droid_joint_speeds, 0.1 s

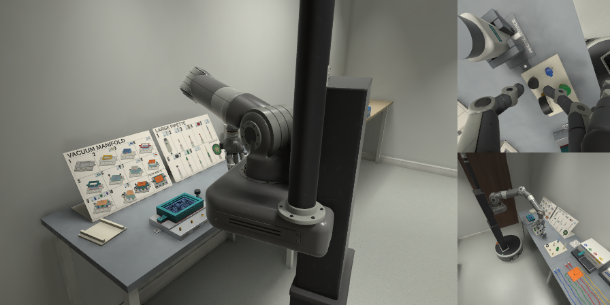R joints 27 76 -53 73 -97 -71 -24, 431 -552 880, 0 0 -100, -71 70 0, 37, tips 0 -31 176, 30 125 157, 0 29 178, -30 124 157. Torso joints 882. Base. Camera -165 668 1467, 42 -84 -34, -89 -45 -1

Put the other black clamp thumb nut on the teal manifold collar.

[0.01, 0.07, 0.03, -0.04, 0.02, 0.05, 0.00, 0.75, 0.000, 0.000, 0.000, 0.000, 0.000, 0.000, 0.000, 0.000, 0.000, 0.000, 0.000, 0.000, -0.001, 0.000, 0.000, 0.00]
